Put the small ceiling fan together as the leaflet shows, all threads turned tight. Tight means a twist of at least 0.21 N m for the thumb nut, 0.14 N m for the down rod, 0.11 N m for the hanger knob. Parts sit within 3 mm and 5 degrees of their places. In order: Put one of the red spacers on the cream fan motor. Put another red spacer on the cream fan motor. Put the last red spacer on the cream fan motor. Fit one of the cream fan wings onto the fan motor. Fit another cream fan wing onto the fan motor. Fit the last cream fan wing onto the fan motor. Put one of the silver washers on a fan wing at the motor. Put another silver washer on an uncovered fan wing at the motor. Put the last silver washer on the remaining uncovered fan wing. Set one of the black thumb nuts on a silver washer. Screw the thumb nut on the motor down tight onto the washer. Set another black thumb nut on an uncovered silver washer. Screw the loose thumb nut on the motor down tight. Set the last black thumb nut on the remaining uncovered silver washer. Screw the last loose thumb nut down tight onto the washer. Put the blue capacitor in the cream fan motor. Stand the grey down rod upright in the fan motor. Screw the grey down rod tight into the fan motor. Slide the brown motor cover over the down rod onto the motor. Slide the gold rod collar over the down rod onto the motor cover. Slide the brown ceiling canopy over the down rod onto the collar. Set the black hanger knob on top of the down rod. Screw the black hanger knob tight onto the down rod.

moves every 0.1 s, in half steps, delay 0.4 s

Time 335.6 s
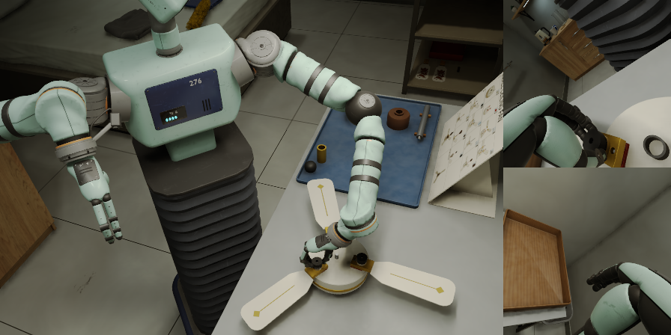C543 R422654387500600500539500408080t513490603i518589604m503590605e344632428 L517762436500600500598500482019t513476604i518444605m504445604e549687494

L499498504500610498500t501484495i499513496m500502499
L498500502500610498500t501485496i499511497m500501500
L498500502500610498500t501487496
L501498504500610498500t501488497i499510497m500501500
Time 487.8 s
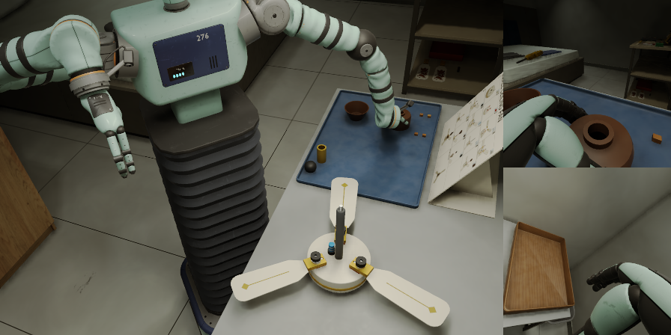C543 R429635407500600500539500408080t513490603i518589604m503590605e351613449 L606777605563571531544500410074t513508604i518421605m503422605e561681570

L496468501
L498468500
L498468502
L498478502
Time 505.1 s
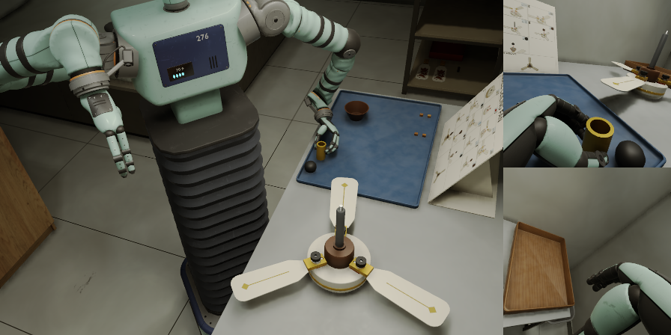C543 R429635407500600500539500408080t513490603i518589604m503590605e351613449 L532773563452553430418500557025t513480604i518442605m503443605e553686585

hold
hold
hold
L503474493
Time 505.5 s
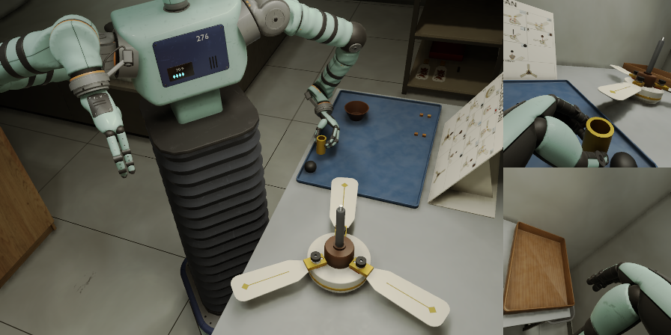C543 R429635407500600500539500408080t513490603i518589604m503590605e351613449 L533766563451553431418500557025t513480604i518442605m503443605e557681585

L507450484
L513434468500502500500
L520424452
L524414435500504498500e533404484
L527410418500504498500e526396488
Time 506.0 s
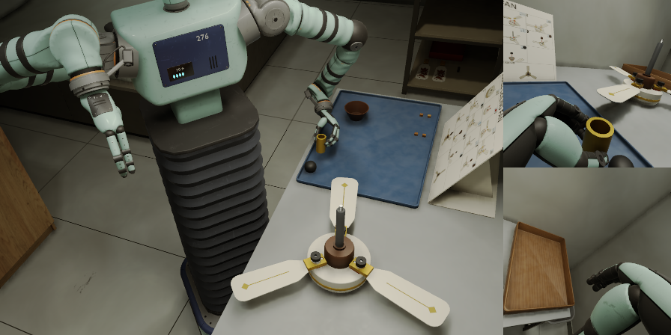C543 R429635408500600500539500408080t513490603i518589604m503590605e351613449 L533763562451553431418500557025t513480604i518442605m503443605e560676584

L526414408500504500500e514396499
Re502500500 L523418402500506500500e505404505
L522424397500506500500
L518430391500506500500
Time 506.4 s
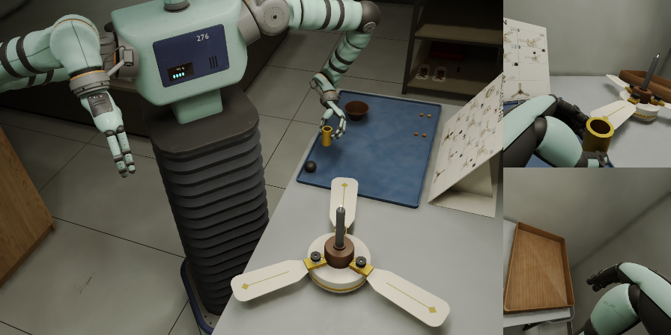C543 R429635407500600500539500408080t513490603i518589604m503590605e351613449 L538746550451554432419500559025t513480604i518442605m503443605e567656580

L514436388500506498500
L509442385500506498500
L504446384500506498500
L500450381500508500500
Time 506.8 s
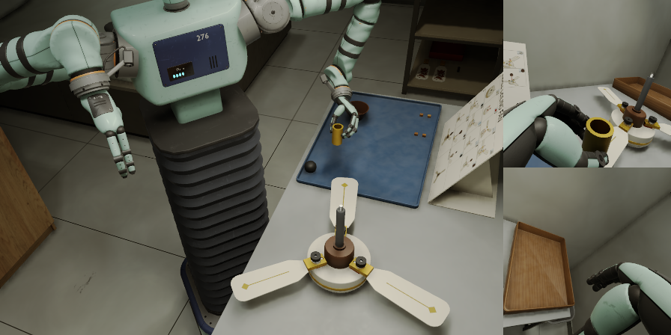C543 R429635407500600500539500408080t513490603i518589604m503590605e351613449 L543729527448555435421500562025t513480604i518442605m503443605e567637581

L495454378500508500500
L491458377500506498500e515510441
L483464379500504498500e517508420
L477468380500504498500
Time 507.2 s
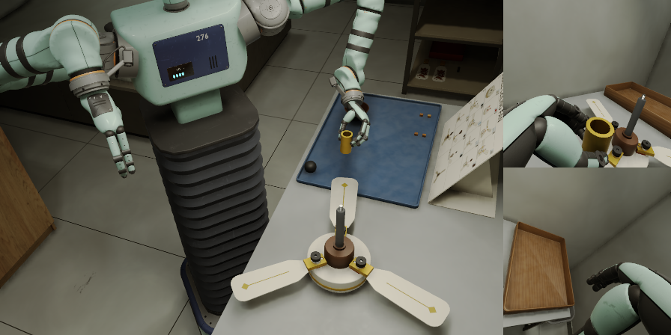C543 R429635407500600500539500408080t513490603i518589604m503590605e351613449 L545718502445556438425500566025t513480604i518442605m503443605e567633577

L471474383500504498500
L469480392500504498500
L469492409
L473502428502502498500e488502410
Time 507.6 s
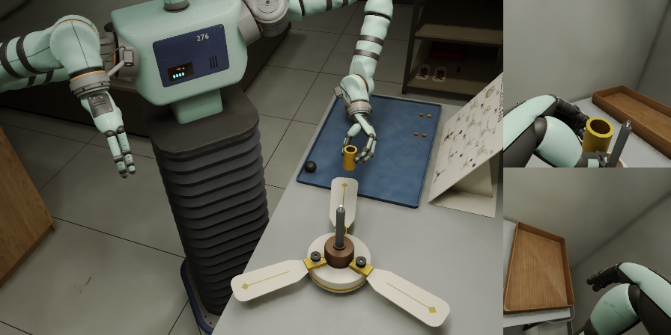C543 R429635407500600500539500408080t513490603i518589604m503590605e351613449 L542709474442556441428500570025t513480604i518442605m503443605e571635562

L482512455e489500435
L489518478500500498500
L494510493
Lt501481495i499514496m501508497
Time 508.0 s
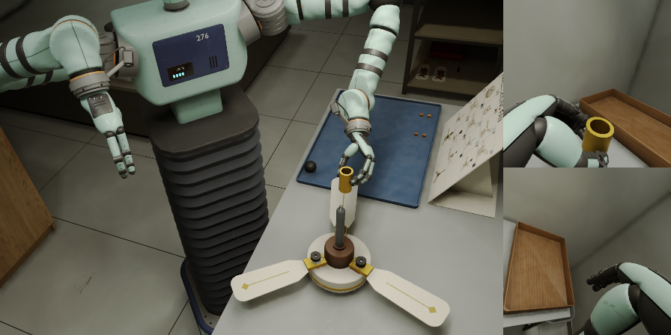C543 R429635407500600500539500408080t513490603i518589604m503590605e351613449 L535707452441557443431500572025t513480604i518442605m503443605e570636542

hold
L500498502
L500500500
L498504502
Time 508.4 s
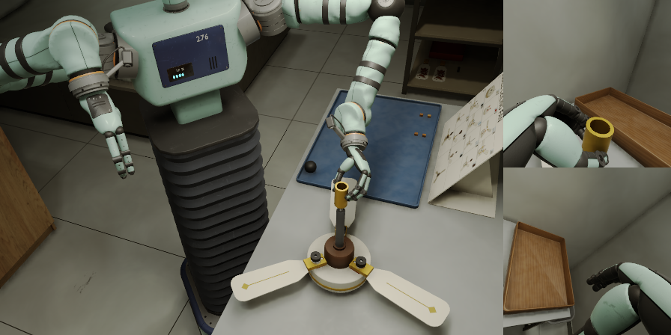C543 R429635407500600500539500408080t513490603i518589604m503590605e351613449 L533710447441557444432501573025t513480604i518443605m503443605e569638538

L499510504
L499514504
L499516504
L499514504
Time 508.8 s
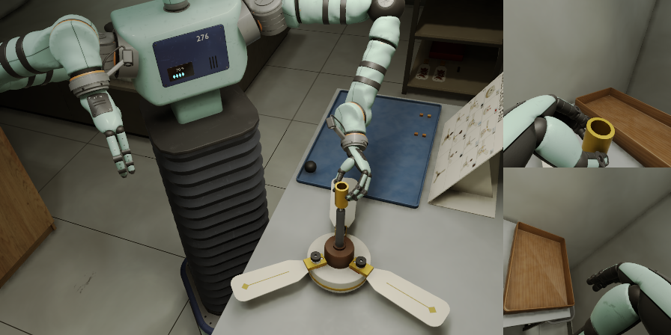C543 R429635407500600500539500408080t513490603i518589604m503590605e351613449 L534710447441557444431501573025t512481604i518443605m504443605e569638537

L498510502
L498506500
L498504500
L498502502
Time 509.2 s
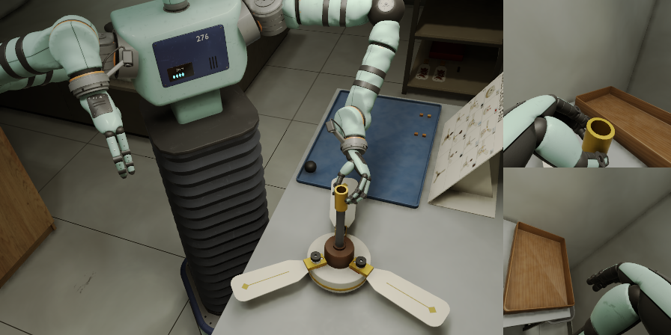C543 R429635407500600500539500408080t513490603i518589604m503590605e351613449 L534714448441557444431501573025t512481604i518443605m504443605e569641537

L498502502
L500504502t503479494m500507497
L500504502
L498502502
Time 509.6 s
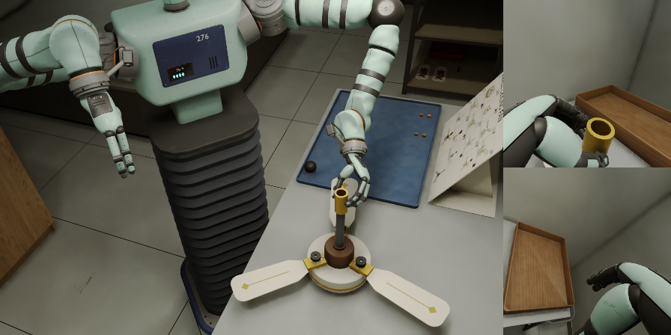C543 R429635407500600500539500408080t513490603i518589604m503590605e351613449 L534716447441558444431501573025t512481604i518443605m504443605e569643536

hold
hold
hold
hold
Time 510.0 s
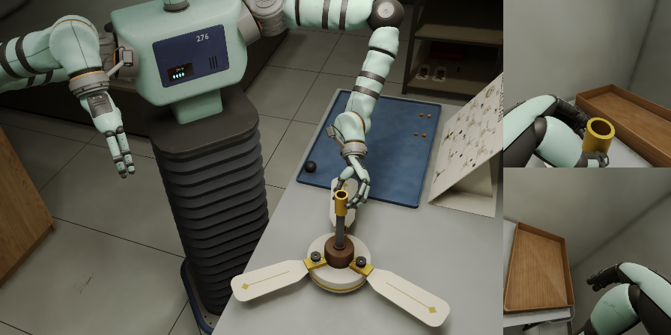C543 R429635407500600500539500408080t513490603i518589604m503590605e351613449 L534717447441557444431501573025t513481604i518443605m504443605e569644536

hold
hold
L499496504
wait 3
L498504502
L498510502
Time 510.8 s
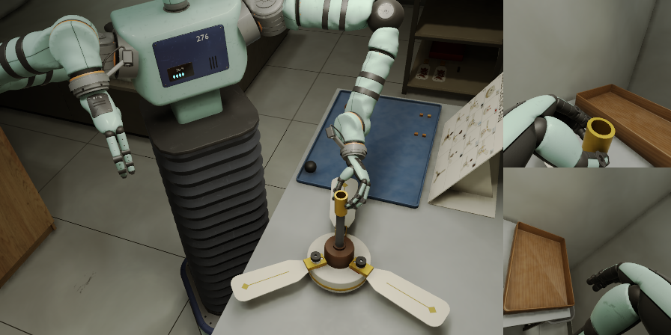C543 R429635407500600500539500408080t513490603i518589604m503590605e351613449 L534717448441558444431501573025t513481604i518443605m504444605e569644536

L500514502
L498518502
L498524502
L498526502
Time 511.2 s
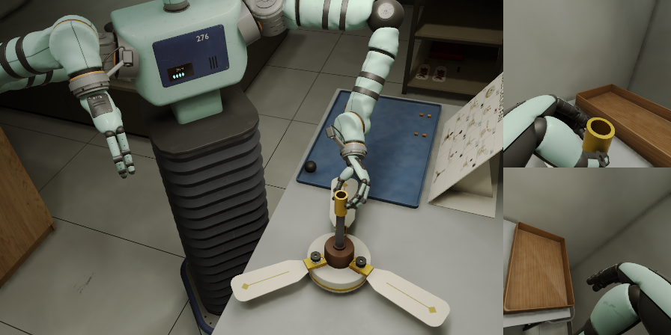C543 R429635407500600500539500408080t513490603i518589604m503590605e351613449 L534719448441558443431501573025t513481604i518443605m504444605e569645536

L498530502
L498534502
L498538502
L498540502
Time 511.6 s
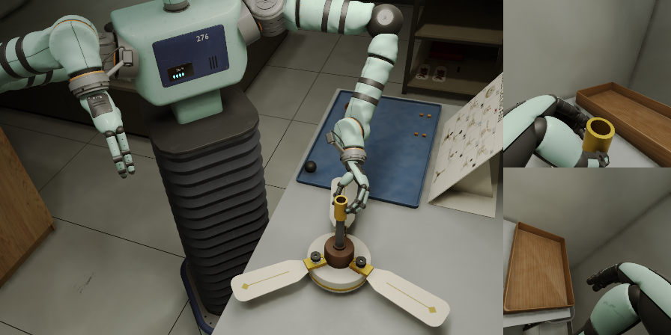C543 R429635407500600500539500408080t513490603i518589604m503590605e351613449 L534724448441557444431501573025t513481604i518443605m504444605e568649535

L498540502
L498540502
L498536502
L500532502
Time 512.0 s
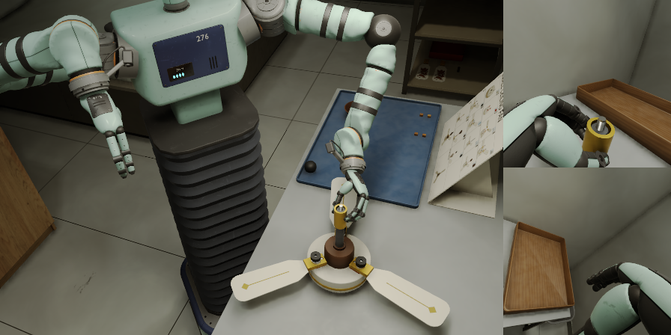C543 R429635407500600500539500408080t513490603i518589604m503590605e351613449 L534732448441557444431501573025t513481604i518443605m504444605e567656533

L498528502
L498524502
L498520502
L500516502
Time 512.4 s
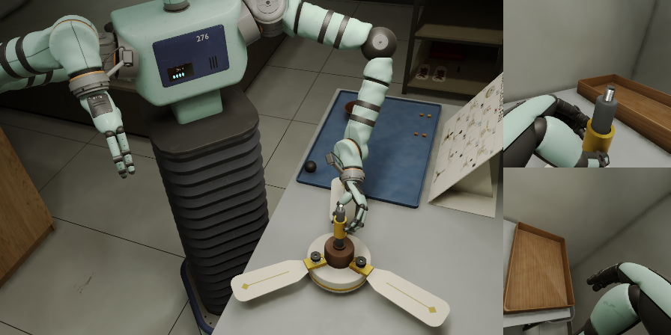C543 R429635407500600500539500408080t513490603i518589604m503590605e351613449 L534741448441557444432501573025t513481604i518443605m504444605e565663532

L498512502
L498506502
L500502502
hold
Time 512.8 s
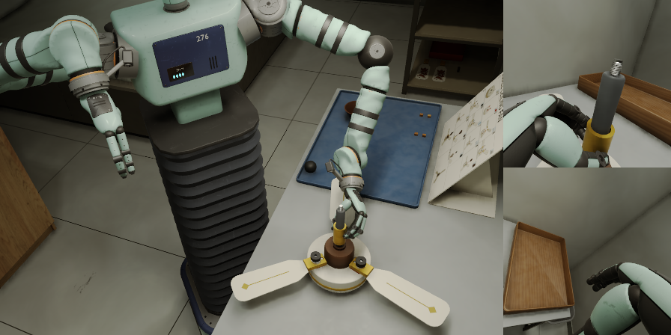C543 R429635407500600500539500408080t513490603i518589604m503590605e351613449 L534747448441557444431501573025t513481604i518443605m504444605e563668531

hold
Lt501484496i499510497m500505498
Lt500495499i500504499m500502499
L498496502t500501500i500499500m500499500
